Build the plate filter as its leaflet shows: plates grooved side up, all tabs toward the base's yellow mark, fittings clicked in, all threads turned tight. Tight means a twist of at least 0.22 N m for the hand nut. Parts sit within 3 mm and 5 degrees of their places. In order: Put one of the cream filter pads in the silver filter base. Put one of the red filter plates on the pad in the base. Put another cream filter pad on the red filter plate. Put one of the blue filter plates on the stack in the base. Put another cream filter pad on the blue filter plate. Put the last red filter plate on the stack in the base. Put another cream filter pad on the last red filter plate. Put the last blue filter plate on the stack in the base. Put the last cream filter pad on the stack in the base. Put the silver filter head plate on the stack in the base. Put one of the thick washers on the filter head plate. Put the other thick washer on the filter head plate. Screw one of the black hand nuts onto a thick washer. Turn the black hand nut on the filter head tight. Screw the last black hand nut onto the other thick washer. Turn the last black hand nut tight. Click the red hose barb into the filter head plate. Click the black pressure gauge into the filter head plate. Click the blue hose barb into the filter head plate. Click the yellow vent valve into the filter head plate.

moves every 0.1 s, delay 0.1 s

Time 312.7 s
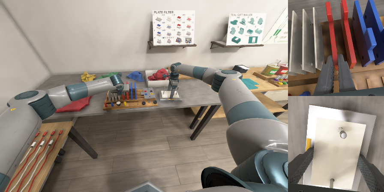C541 R557650424500600500501500600099e596565350 L451635407494582557599500512010e395568310 E482541

R499493498 L500480497
R500484498 L500469493501500500500
R500468499 L502458483
R499454498 L502449472
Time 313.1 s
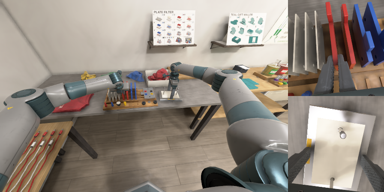C541 R557648424500600500501500600114e596565349 L451630406494582557599500512010e394565309 E482541

R497444499500502500500 L504442464
R494441498499504501506 L505440460500500499500
R482443498498511503500 L512445465501499494500
R469448499496520506500e479477508 L520455475503498488500
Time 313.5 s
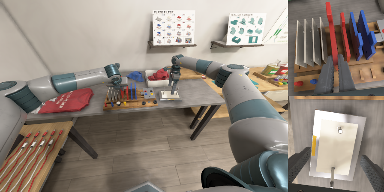C541 R556633424499600500502500600119e597558349 L453613397494582557599499512010e388555307 E482541

R452453499494530510500 L534470491505497478500
R441457500492537512500 L545483506507496470500
R434459500491541513500 L552491517509495463500
R432460500489542513500 L556495521510494460500
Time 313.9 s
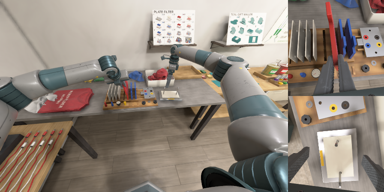C540 R544616425490599496530507595120e591550352 L462601392508579561597480514010e385553306 E482541

R431461499487542513500 L557495522511494459500
R431460499485541513500 L557494522511494459500
R433461499484540512500 L555494522511494459500
R437462499484538512500 L551494521510495461500
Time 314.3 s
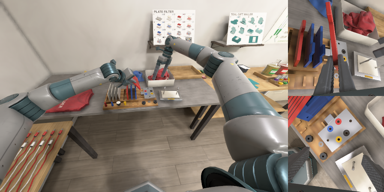C541 R522604425472596491568526569120e580547355 L480599400535562570577439516010e387571305 E482541

R449469499486531509500 L541495517508496469500
R463477499490522507500 L529495512506497477500
R478487499494512504500 L517496506504498487500
R489493498498506502500
